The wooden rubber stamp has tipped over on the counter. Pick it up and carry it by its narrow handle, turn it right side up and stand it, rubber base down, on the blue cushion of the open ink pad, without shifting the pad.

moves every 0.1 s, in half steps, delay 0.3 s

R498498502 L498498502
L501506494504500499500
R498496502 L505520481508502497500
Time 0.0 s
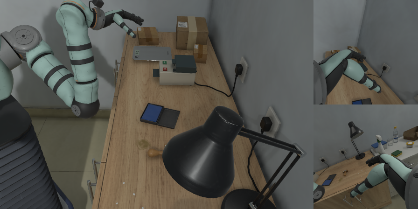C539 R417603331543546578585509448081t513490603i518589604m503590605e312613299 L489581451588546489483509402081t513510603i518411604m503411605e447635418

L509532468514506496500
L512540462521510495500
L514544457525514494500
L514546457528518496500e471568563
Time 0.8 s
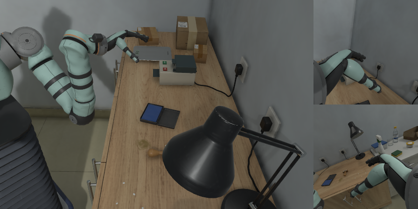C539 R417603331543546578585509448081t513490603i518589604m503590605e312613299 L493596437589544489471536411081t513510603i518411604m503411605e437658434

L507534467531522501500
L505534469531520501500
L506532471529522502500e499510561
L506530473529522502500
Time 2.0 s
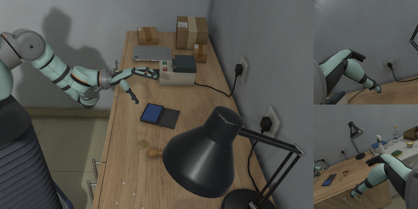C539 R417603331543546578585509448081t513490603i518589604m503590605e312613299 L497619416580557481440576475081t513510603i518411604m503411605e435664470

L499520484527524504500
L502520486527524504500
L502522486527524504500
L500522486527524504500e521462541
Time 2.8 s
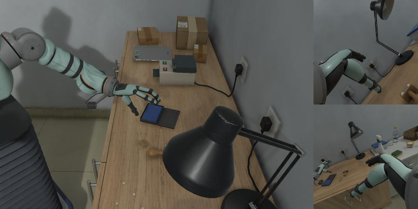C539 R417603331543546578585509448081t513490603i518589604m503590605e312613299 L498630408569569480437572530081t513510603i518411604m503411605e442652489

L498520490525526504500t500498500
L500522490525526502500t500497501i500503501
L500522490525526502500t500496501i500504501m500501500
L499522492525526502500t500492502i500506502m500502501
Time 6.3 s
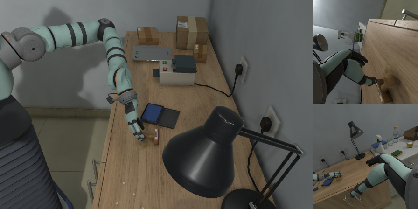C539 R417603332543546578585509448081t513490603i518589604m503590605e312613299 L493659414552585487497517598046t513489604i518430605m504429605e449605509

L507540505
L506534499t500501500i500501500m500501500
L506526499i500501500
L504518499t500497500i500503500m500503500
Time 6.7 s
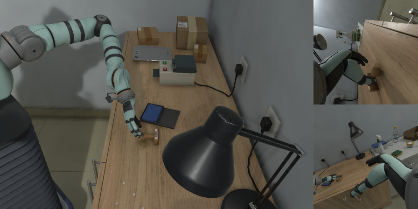C539 R417603331543546578585509448081t513490603i518589604m503590605e312613299 L493667419551585487497517598047t512490604i518430605m504430605e446608512

L500512500t500495500i500505500m500505500
L500506500t500495500i500505500m500505500
Lt500496500i500505500m500505500
Lt501496500i500505500m500505500
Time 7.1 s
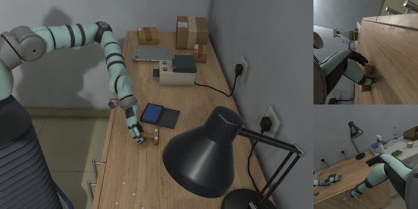C539 R417603331543546578585509448081t513490603i518589604m503590605e312613299 L494672418551585487497517598043t512488604i518433605m504433605e447613511

Lt501496500i500505500m500505500
Lt501496500i500505500m500505500
Lt501496500i500505500m500505500
Lt502496500i500505500m500505500
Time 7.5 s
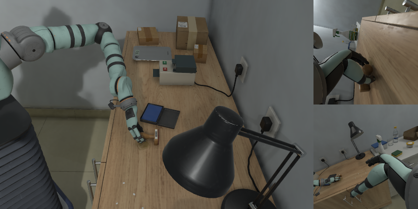C539 R417603331543546578585509448081t513490603i518589604m503590605e312613299 L494672418551585487497517598033t511485604i518440605m504439605e447613511

Lt502495500i500505500m500505500
Lt502500500i500505500m499500500
Lt502495499i500502499m500502499
Lt502487497i499506498m500504498
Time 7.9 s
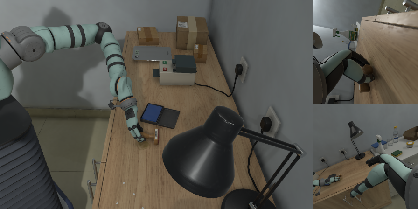C539 R417603331543546578585509448081t513490603i518589604m503590605e312613299 L494672418551585487497517598026t511483605i518445605m504444606e447613511

Lt503479495i499510496m500507497
L498490502499496504500t503482496m500506498
L499480504498492511500t502487497i500508497m500505498
L497472505494486513500
L497468507490480514500t501487497i500507498
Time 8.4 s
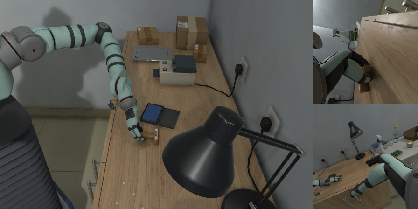C539 R417603331543546578585509448081t513490603i518589604m503590605e312613299 L494672418551585487496517598023t512480604i517446605m503444605e447613511

L499468508488474514500
L500470510486470512500
L500472510483470511500t500486497i499508498
L500472512483470509500t500484496i499509497m501506498
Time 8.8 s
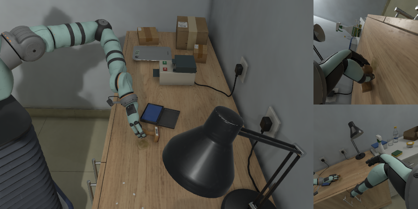C539 R417603331543546578585509448081t513490603i518589604m503590605e312613299 L494667420544589488482521596023t512481604i518446605m503444605e446610513

L500474512483468509500t501482495i499510497m501507498
L500476512483468509500t501481495i499511497
L500476512485468506500
L500478512485468506500
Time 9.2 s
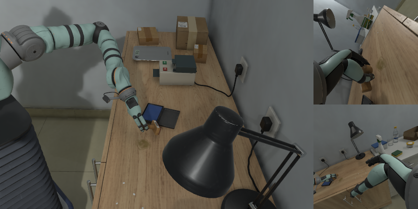C539 R417603331543546578585509448081t513490603i518589604m503590605e312613299 L494662422538591487458530586022t512481604i518447605m503444605e441618516

L500478514485468506500
L500478514485468504500
L500480514486466504500
L500482514486466504500
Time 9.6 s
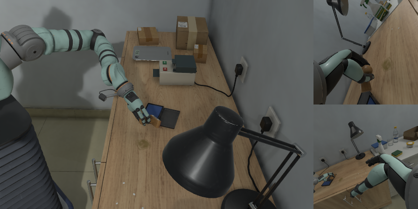C539 R417603331543546578585509448081t513490603i518589604m503590605e312613299 L495657425536592485437536569022t511480604i517447605m503444605e437627517

L501482516486468504500
L501482518486468502500
L501484516486466502500
L501484516486466502500
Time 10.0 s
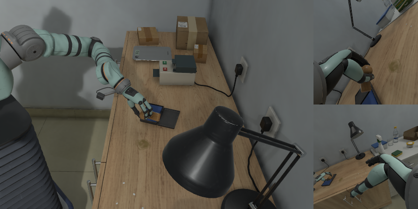C539 R417603331543546578585509448081t513490603i518589604m503590605e312613299 L495654428537592484421540546022t511480604i517447605m503444605e434635515

L501486518486466500500
L503486518486466500500
L503486518488466500500
L501488518488468498500
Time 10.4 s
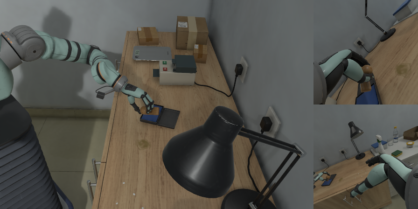C539 R417603331543546578585509448081t513490603i518589604m503590605e312613299 L496651432539591483411542520022t511480604i517447605m503444605e433643510

L501490518486468498500
L501490520486466498500
L503490520485466496500e496534462
L503490518485468496500e498530460
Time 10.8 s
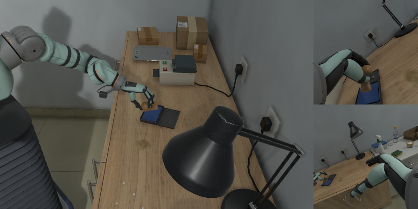C539 R417603331543546578585509448081t513490603i518589604m503590605e312613299 L497649436544589484410543492022t511480604i517447605m503444605e431652503

L503492518487468496500e495532456
L503492518485466494500e493532455
L501492518485466494500
L501494518485468494500
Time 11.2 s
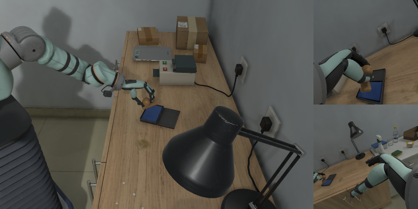C539 R417603331543546578585509448081t513490603i518589604m503590605e312613299 L499647440549586485416542465022t511480604i517447605m503444605e430659495

L503496518483468495500
L503496518483468493500
L502498516483470493500
L502498516482470491500t500488497i500507498m501506498e497512466
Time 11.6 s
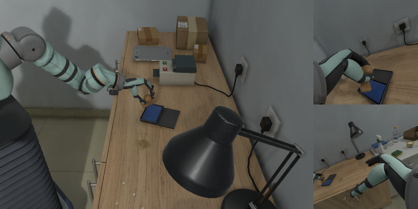C539 R417603331543546578585509448081t513490603i518589604m503590605e312613299 L500646444556582488430539440022t511480604i517447605m503444605e427666485

L502500516482470491500e497510468
L502500516480470491500e494512462
L502500514480470491500e494510462
L502502512480472491500
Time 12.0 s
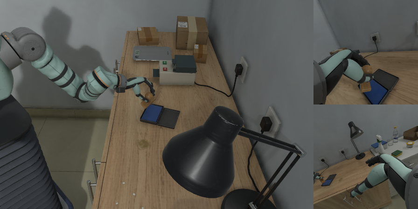C539 R417603331543546578585509448081t513490603i518589604m503590605e312613299 L501646447563577491449533421022t511480604i518447605m504444605e426669477

L502504514478472489500
L502506512478474489500
L502506510478474489500
L502508510478476487500
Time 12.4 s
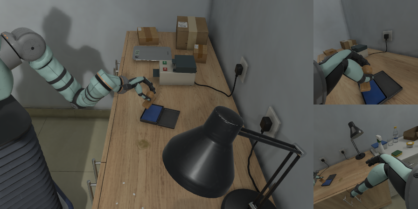C539 R417603331543546578585509448081t513490603i518589604m503590605e312613299 L502647450570571494470522407023t510481604i518447605m504444605e424671469

L502508510478480487500e485508466
L502508510480484489500
L501508506486490490500
L499506504490494489500t502487497e485506494
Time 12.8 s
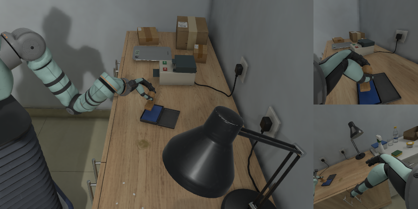C539 R417603331543546578585509448081t513490603i518589604m503590605e312613299 L503649453577564496489507401023t510481604i518447605m504444605e421673461

L499504504493498491500
Le491504495
L498498502500500498500
hold
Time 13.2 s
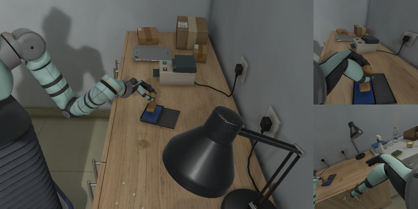C539 R417603331543546578585509448081t513490603i518589604m503590605e312613299 L504651454582557495496497400023t510481604i518447605m504444605e418674460

hold
L500504500498500502500
L502512500497500505500
L502516502497500507500
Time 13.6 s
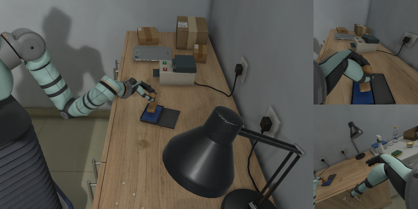C539 R417603331543546578585509448081t513490603i518589604m503590605e312613299 L504651454583556495496496400023t510481604i518447605m504444605e417675459

L500516502497500505500
L500512500498500502500t503487497
L498508500
hold
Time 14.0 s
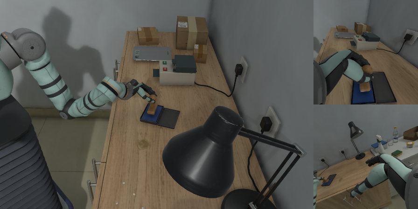C539 R417603331543546578585509448081t513490603i518589604m503590605e312613299 L504654454581559494497494400023t510481604i518447605m504444605e416675458

L498500502
hold
hold
L498498500t501490498i499505498m500504498
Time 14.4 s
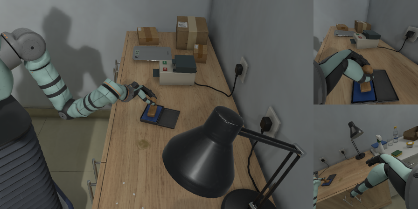C539 R417603331543546578585509448081t513490603i518589604m503590605e312613299 L504657454580559494497494400023t512481604i518447605m504444605e416675459

Lt500497499i500502499m500502499
Lt500501500i500499500m500499500
Lt500501500i500499500m500499500
Lt500501500i500498500m500498500
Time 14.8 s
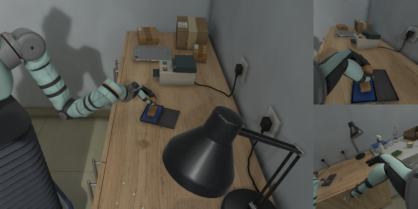C539 R417603331543546578585509448081t513490603i518589604m503590605e312613299 L504657454580559494497494400023t512481604i518447605m504444605e415675459

Lt500502500i500497500m500497500
Lt500505500i500492500m500493500
Lt501507500i500490500m500492500
Lt501504500
Lt501501500
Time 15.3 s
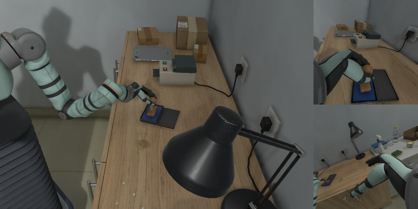C539 R417603331543546578585509448081t513490603i518589604m503590605e312613299 L504657454580559494497494400029t511484604i518443605m504441605e415675459

L498496502t501500500i500497500m500498500
L488488502t500506500i500493500m500493500
L478478503t500502500i500498500m500498500
L468466505t500506500i500494500m500494500
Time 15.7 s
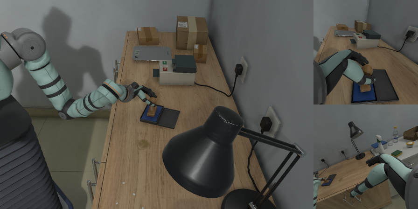C539 R417603331543546578585509448081t513490603i518589604m503590605e312613299 L504657454580559494497494400042t512488604i518434605m504434605e415675459

L462452504t500502500i500498500m500498500
L458438505t500507500i500493500m500493500e509494470
L458428505e519490465
L460424504e529482453
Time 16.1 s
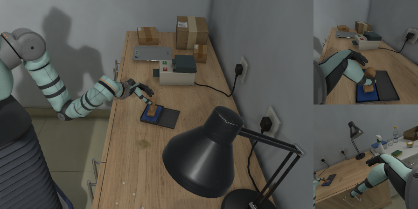C539 R417603331543546578585509448081t513490603i518589604m503590605e312613299 L499651454580559493496494400051t512493604i518429605m504429605e414676455

L466422503e536476448
L472430504e539472451
L478440503e538472458
L484454502e530478469
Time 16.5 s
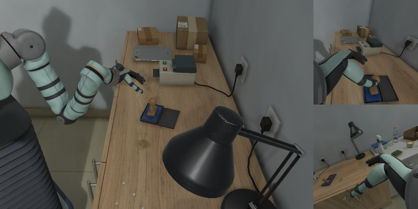C539 R417603331543546578585509448081t513490603i518589604m503590605e312613299 L490636455580559493496493400062t512498604i518423605m504423605e420672446

L488468504
L494484503
hold
hold
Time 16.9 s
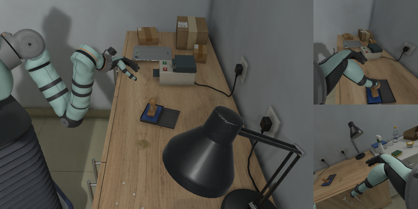C539 R417603331543546578585509448081t513490603i518589604m503590605e312613299 L486624455580559493496493400063t512498604i518423605m504423605e426667438

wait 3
L500496502
hold
L500498502
hold
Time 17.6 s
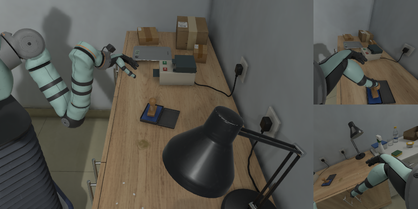C539 R417603331543546578585509448081t513490603i518589604m503590605e312613299 L486624455580559494497494400063t512498604i518423605m504423605e427667438

hold
hold
hold
hold
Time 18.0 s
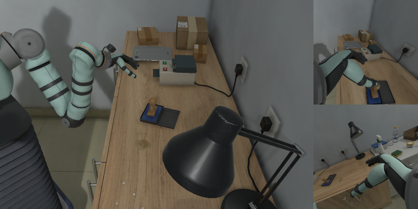C539 R417603331543546578585509448081t513490603i518589604m503590605e312613299 L486624455580559494497494400063t512498604i518423605m504423605e427667438

hold
hold
hold
hold
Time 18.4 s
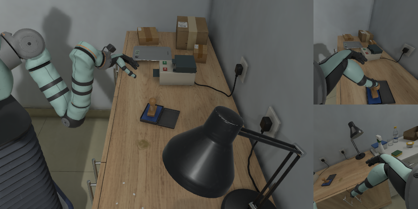C539 R417603331543546578585509448081t513490603i518589604m503590605e312613299 L486624455580559494497494400063t512498604i518423605m504423605e427667438

done
